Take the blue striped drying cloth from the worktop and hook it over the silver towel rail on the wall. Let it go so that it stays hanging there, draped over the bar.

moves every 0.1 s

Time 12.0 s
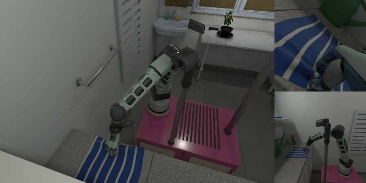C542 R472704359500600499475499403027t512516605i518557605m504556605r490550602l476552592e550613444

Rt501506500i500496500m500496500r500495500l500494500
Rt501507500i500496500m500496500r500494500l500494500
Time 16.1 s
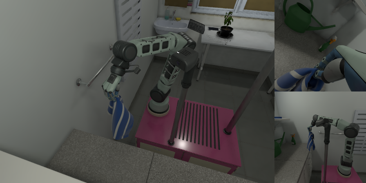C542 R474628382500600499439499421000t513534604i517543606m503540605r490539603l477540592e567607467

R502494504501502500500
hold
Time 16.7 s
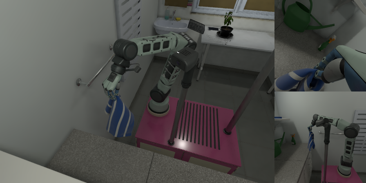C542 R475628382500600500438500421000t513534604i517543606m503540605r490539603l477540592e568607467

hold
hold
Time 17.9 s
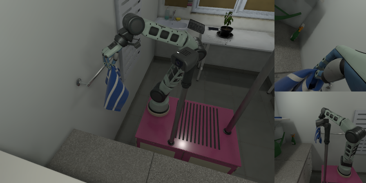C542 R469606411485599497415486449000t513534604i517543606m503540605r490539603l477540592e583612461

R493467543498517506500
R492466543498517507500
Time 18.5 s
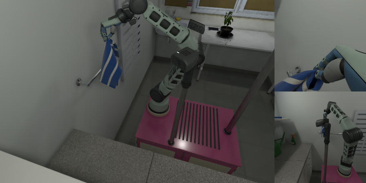C542 R464584439471596500405471485000t513534604i517543606m503540605r490539603l477540592e581614455

R492473537498518507500
R492476533498517507500
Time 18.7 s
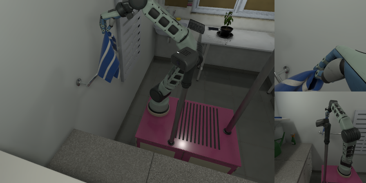C542 R462578447466594502406466498000t513534604i518543606m503540605r490539603l477540592e579614453

R490478532498516507500
R487480534499515506500
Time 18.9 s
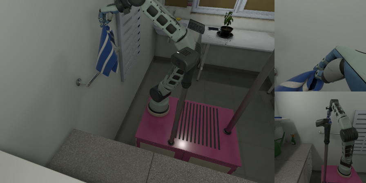C542 R459573455462592505408461510000t513534604i518543606m503540605r490539603l477540592e576614451

R483480537500510505500
R478482541500506505500
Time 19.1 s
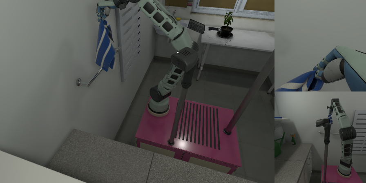C542 R456569462459591508411458518000t513534604i518543606m503540605r490539603l477540592e572612452

R470488542501505506500
R466496538502506507500e480495506
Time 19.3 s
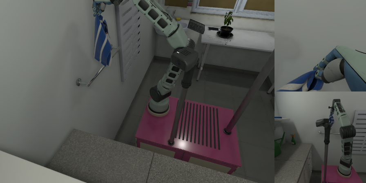C542 R447566474455588511414453522000t513534604i518543606m503540605r490539603l477540592e567610455

R466508534502506507500e486498499
R470519528502505506500
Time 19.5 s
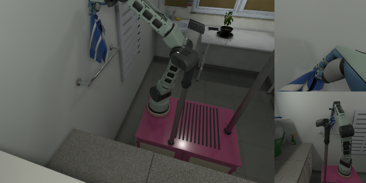C542 R440569481451586514418449525000t513534604i518543606m503540605r490539603l477540592e563610455

R483533515501503504500
R495544505
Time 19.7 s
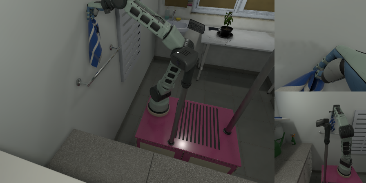C542 R437577484450585516419447526000t513534604i518543606m503540605r490539603l477540592e565610454

R501548499
R501549500
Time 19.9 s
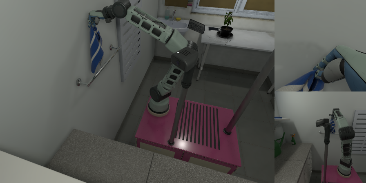C542 R437588484449585516419447526000t513534604i518543606m503540605r490539603l477540592e570613450

R502549500
R502549500e516509487
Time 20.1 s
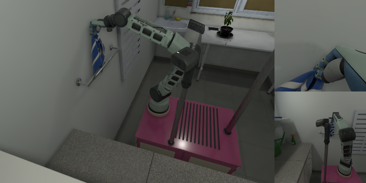C542 R437599484449585516419447526000t513534604i518543606m503540605r490539603l477540592e574615448

R501548499
R502548499
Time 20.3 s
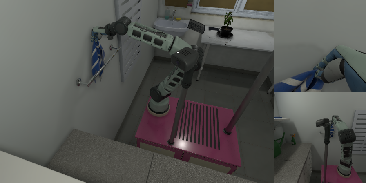C542 R437607484449585516419447526000t513534604i518543606m503540605r490539603l477540592e577616445

R509544498500500498500
R517536495499500497500
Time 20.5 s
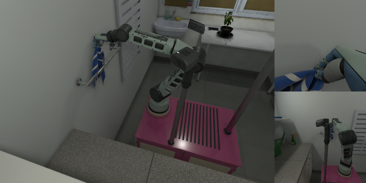C542 R439619483451586516418448526000t513534604i518543606m503540605r490539603l477540592e581618444

R527520492498500495500
R535506489498500493500
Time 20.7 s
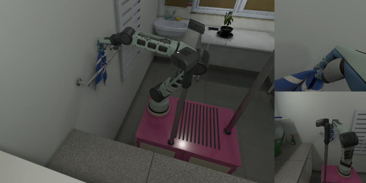C542 R446622481454588514416452527000t513534604i518543606m503540605r490539603l477540592e586620443

R538503489498500493500
R538506488498500494500e525518488
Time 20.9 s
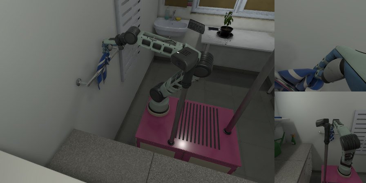C542 R452623479457589513415455527000t513534604i518543606m503540605r490539603l477540592e591623441

R537511488499500495500e526520487
R535515489499501496500
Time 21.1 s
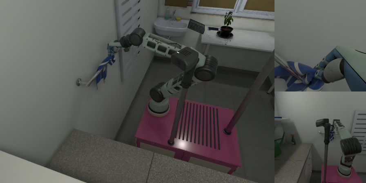C542 R462626476461591512413459528000t513534604i518543606m503540605r490539603l477540592e597628438

R531521491499500497500
R527528492499500497500
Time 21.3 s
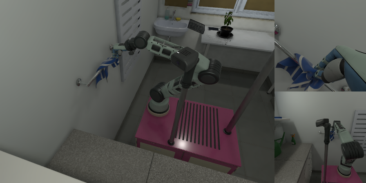C542 R468632474463592511412461528000t513534604i518543606m503540605r490539603l477540592e603632436

R521533494499500496500
R515535496
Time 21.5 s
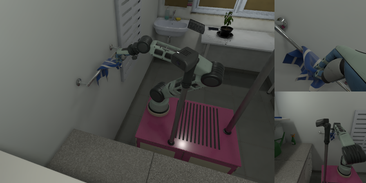C542 R471637473465593511411463528000t513534604i518543606m503540605r490539603l477540592e608636436

R508537498499500497500
R502536499
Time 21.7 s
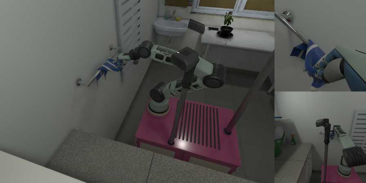C542 R473648472467594510411466528000t513534604i518543606m503540605r490539603l477540592e611638435

R497534501
R493531503
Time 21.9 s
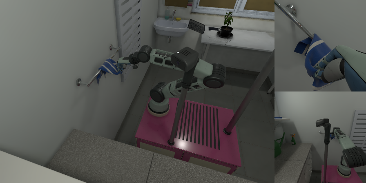C542 R473653472467594510411466528000t513534604i518543606m503540605r490539603l477540592e611639435

R491528503e494497498
R492524503e494497498
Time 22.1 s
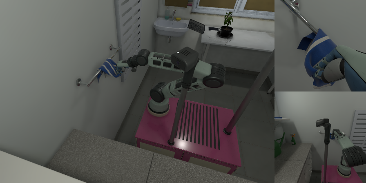C542 R471660473467594510410466528000t513534604i518543606m503540605r490539603l477540592e610638435

R496514502e496497500
Re499499501
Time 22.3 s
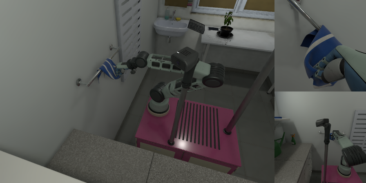C542 R469663474467594510410466528000t513534604i518543606m503540605r490539603l477540592e609638435

hold
hold
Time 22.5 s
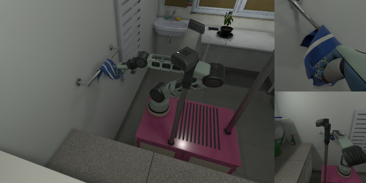C542 R470663474467594510410466528000t513534604i518543606m503540605r490539603l477540592e609638435

hold
hold
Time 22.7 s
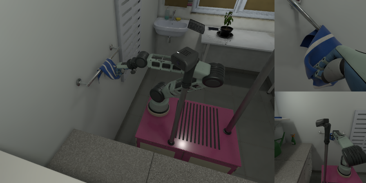C542 R470663474467594510410466528000t513534604i518543606m503540605r490539603l477540592e609638435

hold
hold
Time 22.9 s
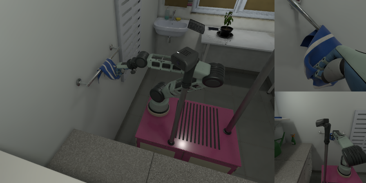C542 R470663474467594510410466528000t513534604i518543606m503540605r490539603l477540592e609638435

hold
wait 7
Rt503527486i499484493m501494496r500502500l499502500
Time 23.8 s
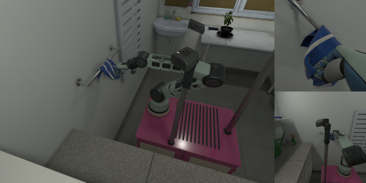C542 R470663474467594510410466528000t513534604i518543606m503540605r490539603l477540592e609638435

Rt501510495i500499499m500505499r499509501l498507501
Rt500490500i500512500m500514500r499515500l498517501
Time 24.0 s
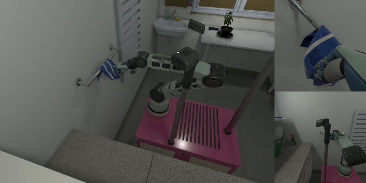C542 R470663474467594510410466528000t513534604i517544606m504541605r489541603l476542592e609638435

Rt500484500i501516499m500517500r500516500l500520500
Rt500481501i500516499m500515500l501514499
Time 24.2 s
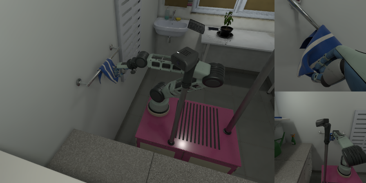C542 R470663474467594510410466528017t513525604i518555605m504554605r489554603l476558593e609638435

Rt500489501i500509500m500509500r501508499l501506499
Rt500497500i500503500r500505499l501502499
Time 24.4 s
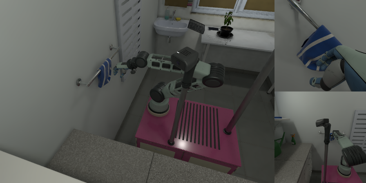C542 R470663474467594510410466528029t513518604i517560605m504559605r489557602l476561592e609638435

Ri500499500m500501500
Rr500502500
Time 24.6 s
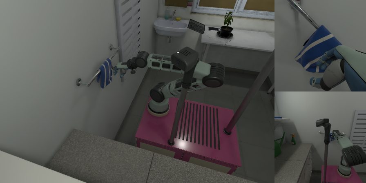C542 R470663474467594510410466528029t513519604i518560605m504560605r489560602l477561592e609638435

hold
hold
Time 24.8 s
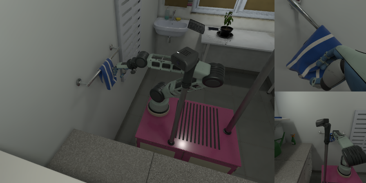C542 R470663474467594510410466528028t513519604i517560605m504560605r489560602l477561592e609638435

hold
hold
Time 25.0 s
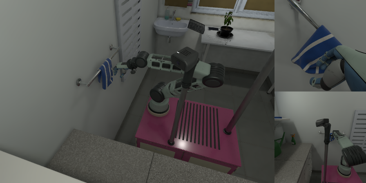C542 R470663474467594510410466528028t513519604i517560605m504560605r489560602l477561592e609638435

R510498497500500498500t500491500i500509500m500509500r500509500l500508500
R520496493499500496500t500483500i500518500m500516500r500514501l500515500
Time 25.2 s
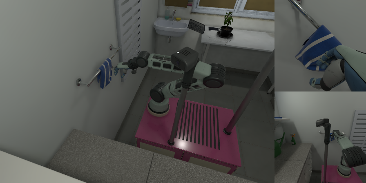C542 R471663473468594510410467528031t513518604i518561605m504561605r489562602l477563592e610639435

R528493491498500494500t500476500i500525500m500523500r500523501l500520497
R533488490498501493500t500479499i500521499m500521500r500520500l500516495
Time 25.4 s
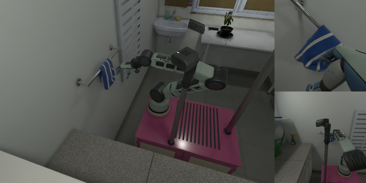C542 R479661471474596508408472529067t513500605i518581606m503579606r489579603l477579590e614642434

R532477490498501491500t500485499m500515500l500512494
R528468490497500490500i500505499r500508499l500506497
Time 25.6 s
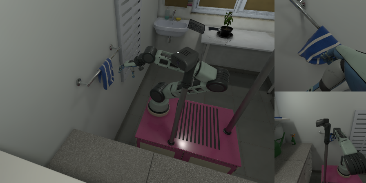C542 R486656468480598507407479530081t513491604i518588605m503588605r489587602l477584588e617645434

R522463493497500490500l499505498
R516463495498500492500
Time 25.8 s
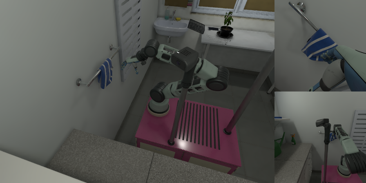C542 R490650467485599505406485530081t513490603i518588605m503589605r489589602l477586587e617644435

R511471497498500494500e492490503
R507480497499500495500
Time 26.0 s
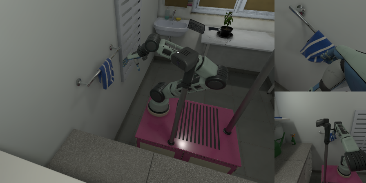C542 R493642466491600503405490531081t513490603i518588605m503590605r489590602l476586587e615642436

R503490499
R501497500
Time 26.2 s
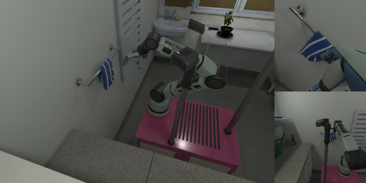C542 R493641466492600503405491531081t513489603i518588605m503590605r489590602l476586587e614641436

hold
hold
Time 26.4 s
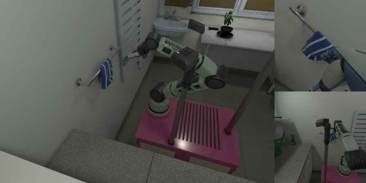C542 R493641466492600503405492531081t513489603i518588605m503590605r489590602l476587586e614641436

Rl500501499
hold
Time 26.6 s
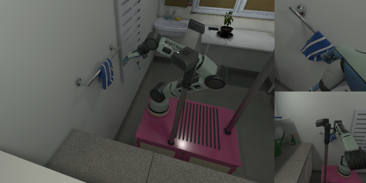C542 R493641466492600503405492531081t513489603i518588605m503590605r489590602l477586587e614641436

hold
hold
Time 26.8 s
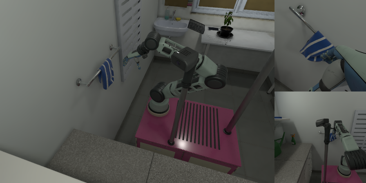C542 R493641466492600503405492531081t513489603i518588605m503590605r489590602l477585587e614641436

hold
hold
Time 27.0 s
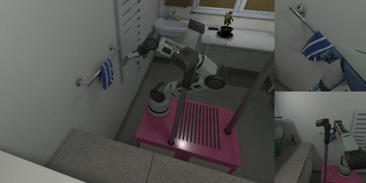C542 R493641466492600503405492531081t513489603i518588605m503590605r489590602l477585587e614641436

hold
hold
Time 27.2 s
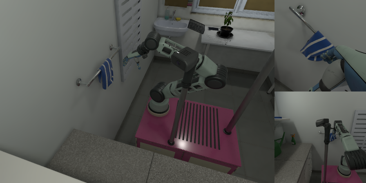C542 R493641466492600503405491531081t513489603i518588605m503590605r489590602l477585587e614641436

hold
hold
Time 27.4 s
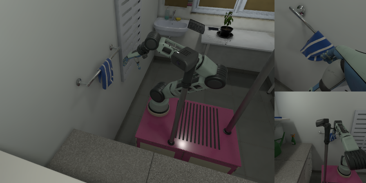C542 R493641466492600503405491531081t513489603i518588605m503590605r489590602l477585587e614641436

hold
hold
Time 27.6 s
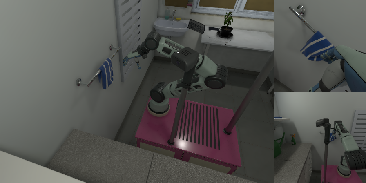C542 R493641466492600503405491531081t513489603i518588605m503590605r489590602l477586587e614641436

hold
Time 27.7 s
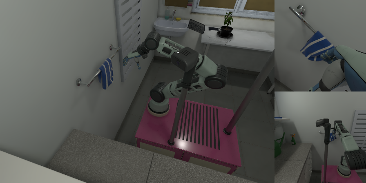C542 R493641466492600503405491531081t513489603i518588605m503590605r489590602l477586587e614641436

hold
hold
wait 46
done
